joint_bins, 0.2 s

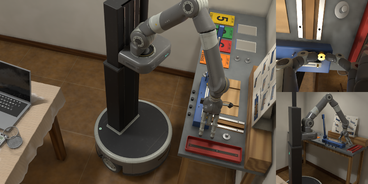R joints -9 37 -19 111 8 41 33, 561 -58 59, -1 -1 -100, 42 -91 1, 16, tips 0 -22 157, 30 117 164, 0 17 159, -30 120 162. Torso joints 783. Base. Camera 921 -1196 1495, -40 54 -74, 79 61 2

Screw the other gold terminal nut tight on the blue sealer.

128 128 128 128 128 128 128 2 128 128 128 128 124 131 128 128 128 128 124 131 128 128 128 128
